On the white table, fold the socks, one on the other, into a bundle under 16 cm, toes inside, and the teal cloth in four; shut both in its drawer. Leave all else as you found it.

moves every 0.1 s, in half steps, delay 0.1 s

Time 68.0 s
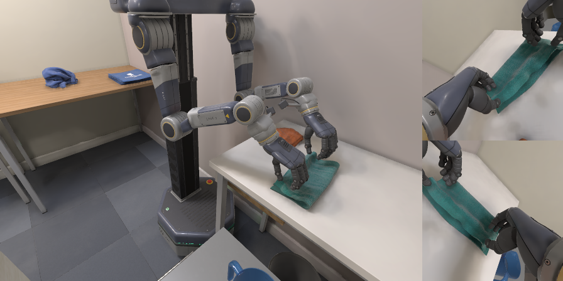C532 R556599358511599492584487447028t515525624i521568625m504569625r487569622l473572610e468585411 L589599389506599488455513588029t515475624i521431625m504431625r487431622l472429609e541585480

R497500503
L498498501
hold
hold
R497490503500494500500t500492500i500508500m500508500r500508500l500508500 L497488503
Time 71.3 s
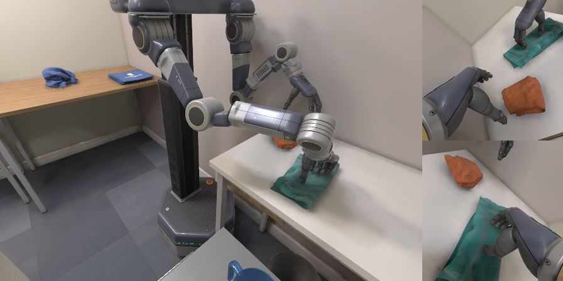C532 R576603367503600503573496568054t514512624i521582625m504581626r487583622l473585609e494561386 L587579432500600500433500574096t515512623i521395624m504394625r487393622l472396602e537587489

R497516503
R497514503t501500500
Rm500501500
R497510503i499500500
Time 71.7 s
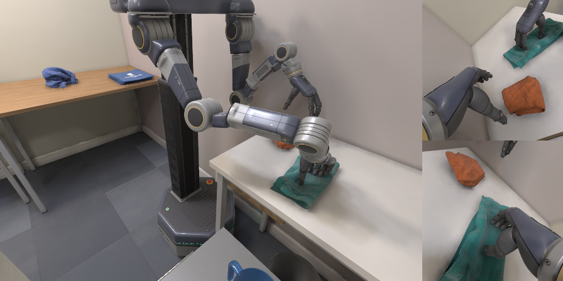C532 R576605368503600502573497568055t514512624i521582625m504581625r487583622l473585609e494561387 L587579433500600500433500574096t515512623i521395624m504394625r487393622l472396602e537587489

L500500500
hold
R497508503t501505500i500495500m500495500r500495500l500494500
hold
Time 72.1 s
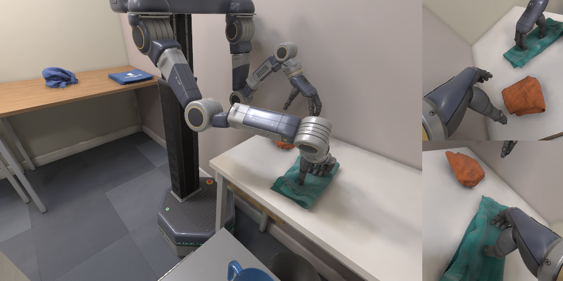C532 R576605368503600502573497568055t514512624i521582625m504581625r487582622l473584609e494561387 L587579432500600500433500574096t515512623i521395624m504394625r487393622l472396602e537587489

Ri500495500m500495500r500495500l500495500
Ri500495500m500495500r500495500l500495500
Rt500505500i500495500m500495500r500495500l500495500
Rt500501500i500495500m500495500r500495500l500495500
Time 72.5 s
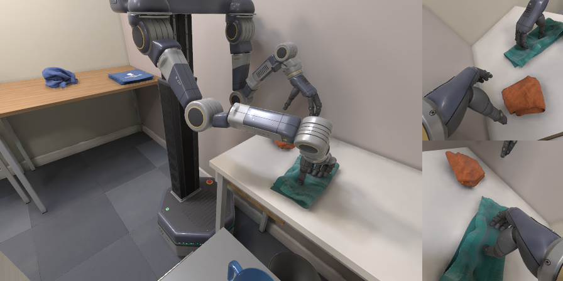C532 R576605368503600502573497568047t515513624i521575625m504574625r487575622l473575609e494561387 L587579432500600500433500574096t515512623i521395624m504394625r487393622l472396602e537587489

Ri500495500m500495500r500494500l500495500
Ri500495500m500495500r500494500l500495500
R496508501i500495500m500495500r500494500l500495500
Ri500494500m500495500r500494500l500495500
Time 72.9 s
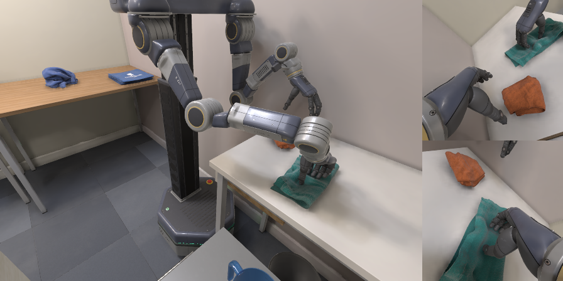C532 R576605368503600502573497568042t514512624i521570626m504569625r487568622l472569609e494561387 L587579432500600500433500574096t515512623i521395624m504394625r487393622l472396602e537587489

Ri500494500m500495500r500494500l500495500
Ri500494500m500495500r500494500l500495500
Ri500494499m500495500r500494500l500495500
Ri500493499m500495500r500494500l500495500
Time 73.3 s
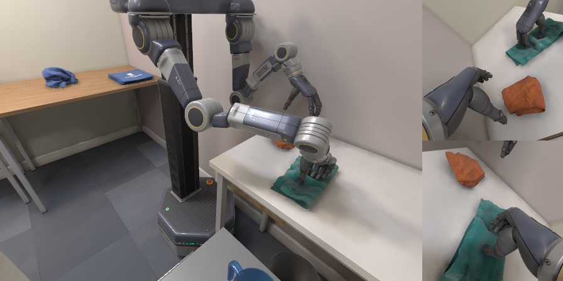C532 R576605368503600502573496568036t515512624i521563626m504563625r487560622l472563609e494561387 L587579432500600500433500574096t515512623i521395624m504394625r487393622l472396602e537587489

Ri500494500m500495500r500494500l500495500
Rm500495500r500494499l500495500
Ri500495500m500496500r500494499l500495500
Ri500494499m500495500r500494500l500495500
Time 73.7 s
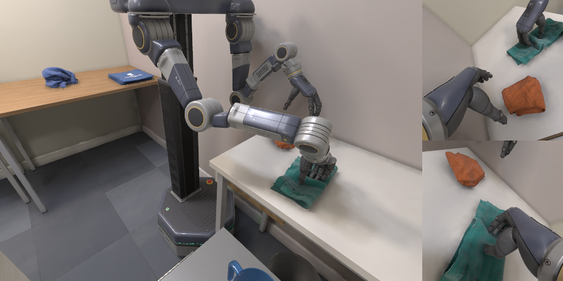C532 R576605368503600502573496568030t515513624i521558626m504557625r487554622l472557609e494561387 L587579432500600500433500574096t515512623i521395624m504394625r487393622l472396602e537587489

Ri500494499m500495500r500495500l500495500
Ri500495500m500496500r501496500l501495500
Ri500496500m500496500l501496500
Ri500495499m500496500
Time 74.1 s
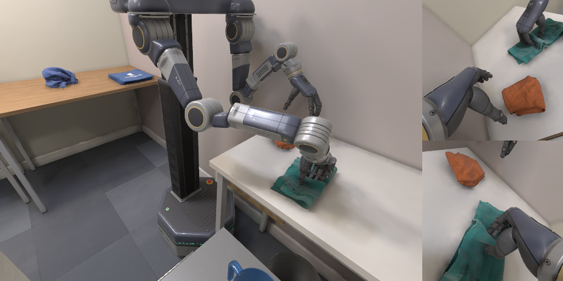C532 R576605368503600502573497568024t515513624i521552626m504552625r488548622l472551609e494561387 L587579432500600500433500574096t515512623i521395624m504394625r487393622l472396602e537587489

Ri500495498m500495500r500499500
Rt501512500i500498500m501500500
R496510501t501519499i500496499m500499499
Rt502525496i499492497m500497498
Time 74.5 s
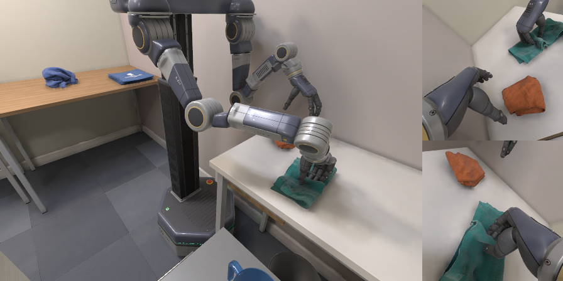C532 R576605368503600502573497568015t515518624i521548625m504549625r488547622l473549609e494561387 L587579432500600500433500574096t515512623i521395624m504394625r487393622l472396602e537587489

Rt502524495i499490496m500495498
Rt502521495i499489495m501493498
R497508503
Rt501519496
Ri497492496
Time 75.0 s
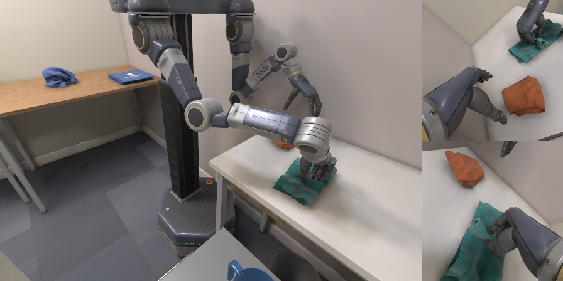C532 R576605368503600502573497568006t516525624i523546624m505547625r488547622l473549609e494561387 L587579432500600500433500574096t515512623i521395624m504394625r487393622l472396602e537587489

R498494501
R497486503t501520495i497491496
R494468505
R491440505t501518495
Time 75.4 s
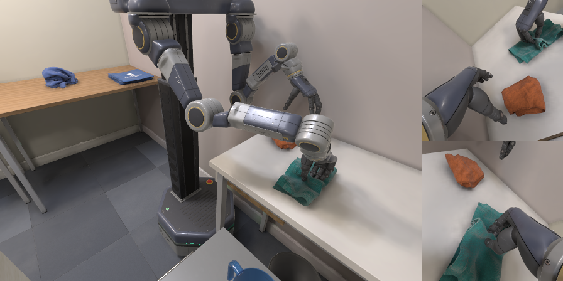C532 R576603368502600502573497568005t516527624i521548625m505548626r488547622l473549609e494561387 L587580432500600500433500574096t515512623i521395624m504394625r487393622l472396602e537587489

R481424503
R464422504
R444428508
R427432510
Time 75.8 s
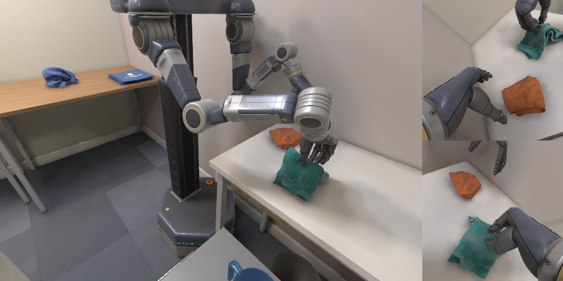C532 R568585369503600502573496568005t516527624i521548625m505548626r488547622l473549609e491563386 L587579432500600500433500574096t515512623i521395624m504394625r487393622l472396602e537587489

R415442515
R409452520
R406466525503500500500e446528499
R404482535e427530494
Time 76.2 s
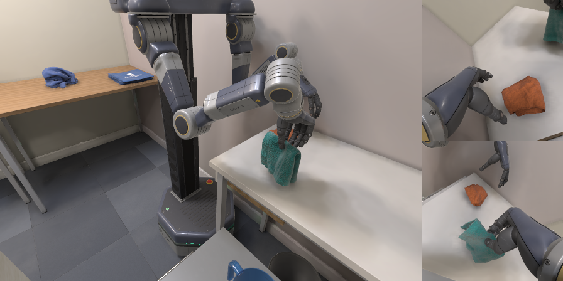C532 R552575372504600502573496568005t516527624i521548625m505548626r488547622l473549609e484568387 L587579432500600500433500574096t515512623i521395624m504394625r487393622l472396602e537587489

R405494542e418532499
R409500544503502500500e419530507
R425502538e431522509
R445504528e450514506
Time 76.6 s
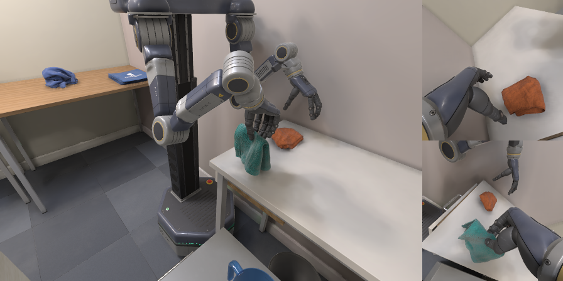C532 R531574381504600503574495567005t515527624i521548625m505548626r488547622l473549609e467575387 L587579432500600500433500574096t515512623i521395624m504394625r487393622l472396602e537587489

R469502516e470506502
R488500508e489500499
hold
R498500501501500502500
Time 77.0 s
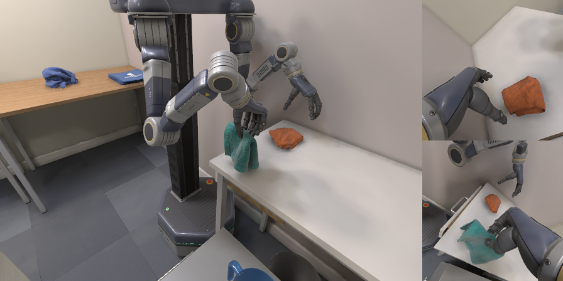C532 R526574384504600503574495567005t515527624i521548625m505548626r488547622l473549609e460577388 L587579432500600500433500574096t515512623i521395624m504394625r487393622l472396602e537587488

hold
hold
hold
hold
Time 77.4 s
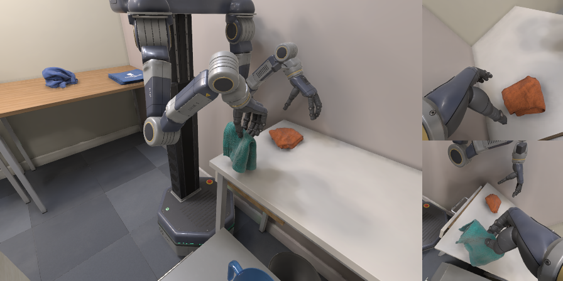C532 R526574384503600504574495567005t515527624i521548625m505548626r488547622l473549609e460577388 L587579432500600500433500574096t515512623i521395624m504394625r487393622l472396602e537587489

hold
hold
hold
hold
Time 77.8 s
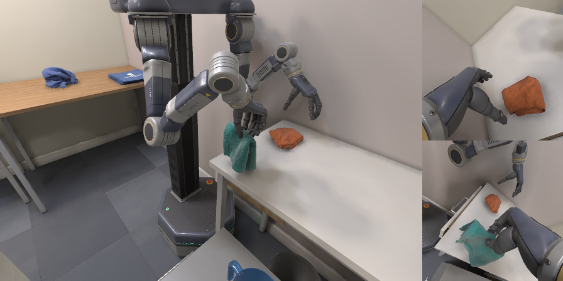C532 R526574384503600504574495567005t515527624i521548625m505548626r488547622l473549609e460577388 L587579432500600500433500574096t515512623i521395624m504394625r487393622l472396602e537587489

hold
hold
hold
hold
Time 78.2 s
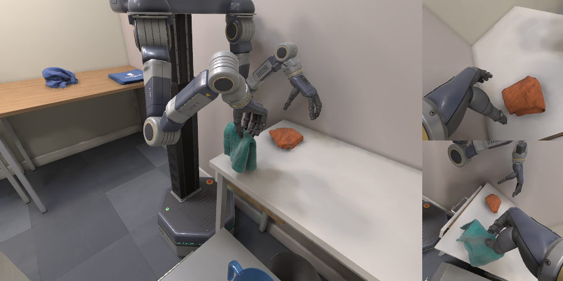C532 R526574384503600504574495567005t515527624i521548625m505548626r488547622l473549609e460577388 L587579432500600500433500574096t515512623i521395624m504394625r487393622l472396602e537587489

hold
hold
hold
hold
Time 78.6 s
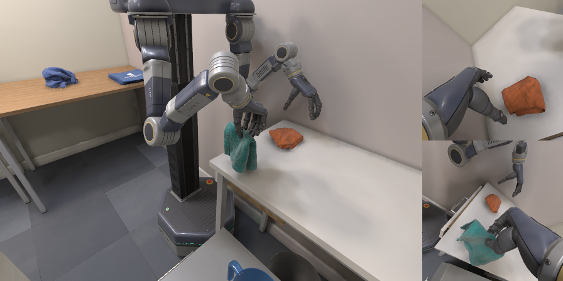C532 R526574384503600504574495567005t515527624i521548625m505548626r488547622l473549609e460577388 L587579432500600500433500574096t515512623i521395624m504394625r487393622l472396602e537587489

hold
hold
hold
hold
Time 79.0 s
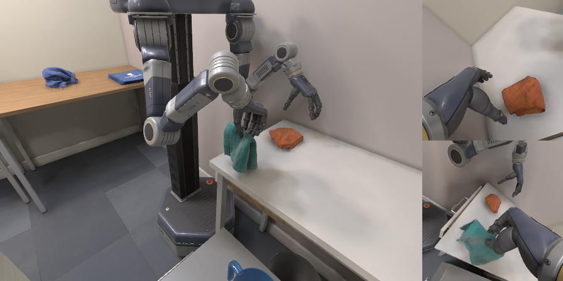C532 R526574384503600504574495567005t515527624i521548625m505548626r488547622l473549609e460577388 L587579432500600500433500574096t515512623i521395624m504394625r487393622l472396602e537587489

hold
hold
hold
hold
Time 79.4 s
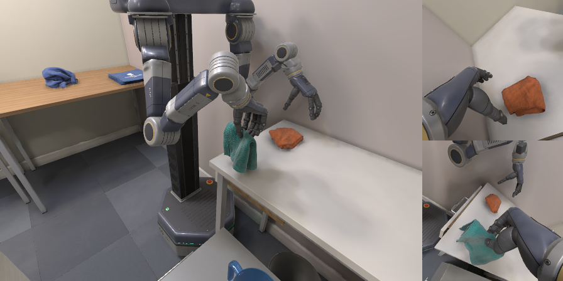C532 R526574384503600504574495567005t515527624i521548625m505548626r488547622l473549609e460577388 L587579432500600500433500574096t515512623i521395624m504394625r487393622l472396602e537587489

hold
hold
R502512506e490502501
R509526511e482502500
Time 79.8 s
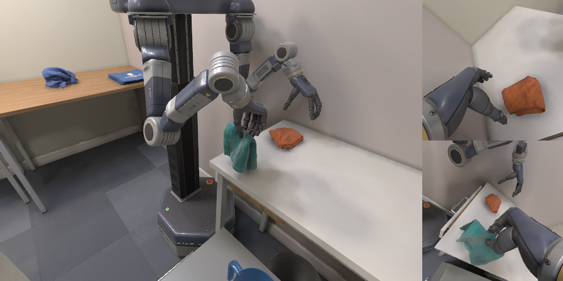C532 R526575384503600504574495567005t515527624i521548625m505548626r488547622l473549609e459577388 L587579432500600500433500574096t515512623i521395624m504394625r487393622l472396602e537587489

R520540520497500503500e481502503
R532554531495500504500e489506509
R542560543494500505500
R551558551492500507500
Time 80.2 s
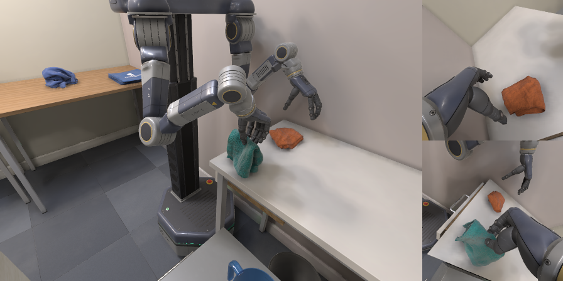C532 R531585389501600502574498567005t515527624i521548625m505548626r488547622l473549609e456578389 L587579432500600500433500574096t515512623i521395624m504394625r487393622l472396602e537587489

R556552552492500507500
R551548551492502507500
R546540548494500505500t501516496i499494497m500498498r500503500l499502500
R542530543497500503500t500511499i500504500m499506499r500507500l499505500
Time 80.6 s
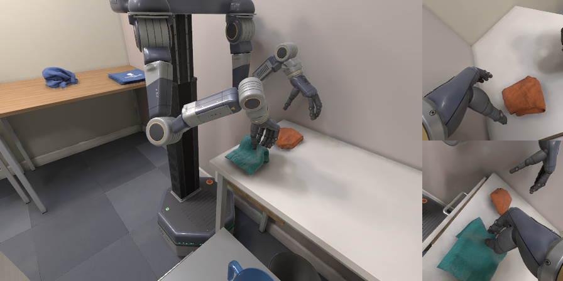C532 R544598401494600496574507567006t515527624i521548625m504548626r488547622l473550609e463579392 L587579432500600500433500574096t515512623i521395624m504394625r487393622l472396602e537587488

R533520532498500501500t500507500i500510501m500512500r500512500l500511500
R521512521498500501500i500510500r500510500l500509500
R510504512t499500500i499512499m500511499r500508500l500510500
R502500506t499500500i500507499m500507499r500505500l500506500
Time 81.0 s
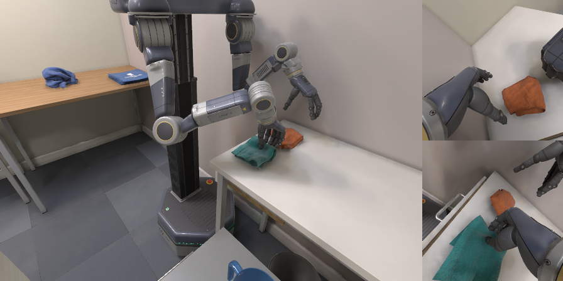C532 R550601406493600495574509567012t516532625i521560626m504560626r488559622l472559609e466578392 L587579432500600500433500574096t515512623i521395624m504394625r487393622l472396602e537587488

R500500503t499494499i500509499m500508499r500508500l500508500
R500498503t500495499i500502500m500503500r500506500
R503498503t500492500i500505501m500505501r500508500l500508500
R503498503
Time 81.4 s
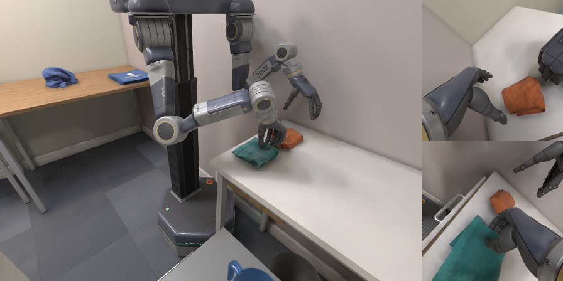C532 R550601406493600495574509567027t515526624i521568625m504568625r488568622l472569609e467578392 L587579432500600500433500574096t515512623i521395624m504394625r487393622l472396602e537587488

R502490506i500502500
R504478507
R504464507500502497500
R502450509502506496500
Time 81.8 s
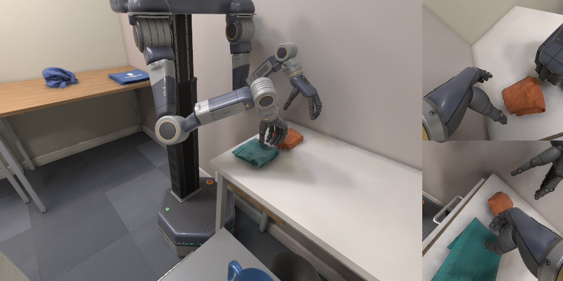C532 R552596407494600495574508567032t515523624i521570625m504571625r488571622l472573609e469577391 L587579432500600500433500574096t515512623i521395624m504394625r487393622l472396602e537587488

R495446507503512495500
R490448506506516492500
R487460503508516493500
R489476502506512495500
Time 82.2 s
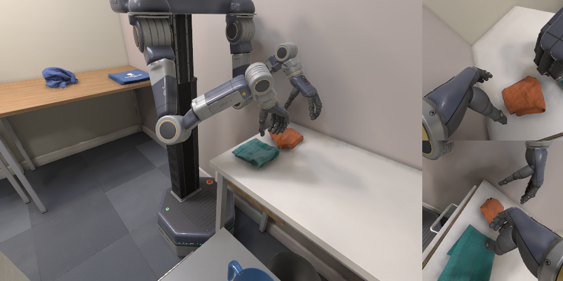C532 R550586409498600500581502559032t515523624i521570625m504571625r488571622l472573609e469577391 L587579432500600500433500574096t515512623i521395624m504394625r487393622l472396602e537587488

R494488502
hold
hold
R497500500500502500500
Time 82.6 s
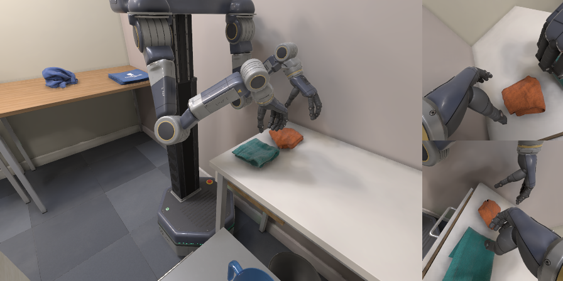C532 R550584409500600501582500557032t515523624i521570625m504571625r488571622l472573609e468577391 L587579432500600500433500574096t515512623i521395624m504394625r487393622l472396602e537587488

hold
hold
B499500500
B493500500
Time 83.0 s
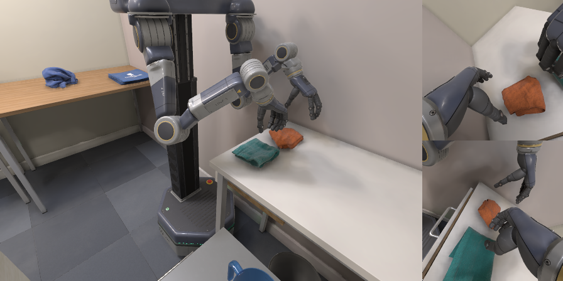C532 R550584409500600501583500556032t515523624i521570625m504571625r488571622l472573609e468577392 L587579432500600500433500574096t515512623i521395624m504394625r487393622l472396602e537587489

B480500500
B466500500
B455500499
B447501499
